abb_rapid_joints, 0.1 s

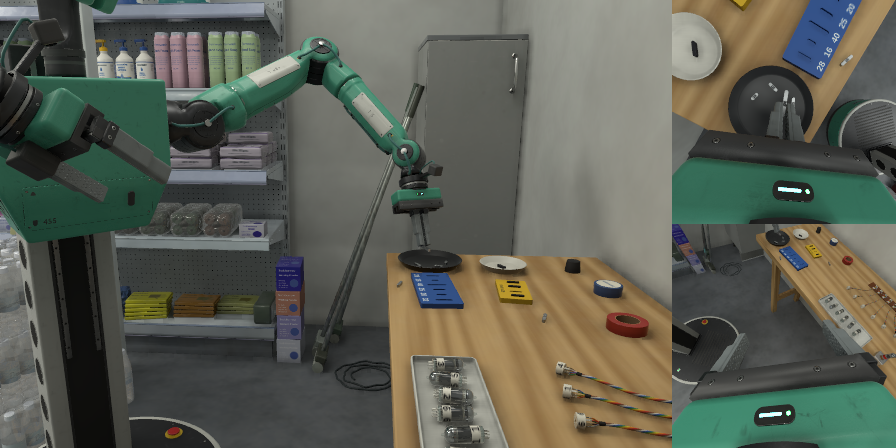R joints 65 32 -38 97 -74 88 -55, 588 -84 291, -8 79 -60, 92 30 27, 110. L joints 9 116 -48 104 -41 29 -53, 428 637 61, 41 -18 -90, -41 -91 -1, 5. Torso joints 562. Camera 1199 -286 381, -74 63 -23, 65 76 0
T_ROB_R: MoveAbsJ [65.4,32.3,-37.5,97.0,-74.3,87.9,-55.4], vmax, fine, tool0;
T_ROB_R: g_MoveTo 110.0;
T_ROB_L: MoveAbsJ [9.5,115.6,-48.5,103.9,-41.2,29.5,-53.0], vmax, fine, tool0;
T_ROB_L: g_MoveTo 5.1;
Set_torso [561.9];

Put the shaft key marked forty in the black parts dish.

T_ROB_R: MoveAbsJ [65.4,32.2,-37.6,96.8,-74.4,87.9,-55.5], vmax, fine, tool0;
T_ROB_L: MoveAbsJ [14.3,115.5,-56.2,104.1,-39.2,28.6,-58.2], vmax, fine, tool0;
T_ROB_L: g_MoveTo 0.0;
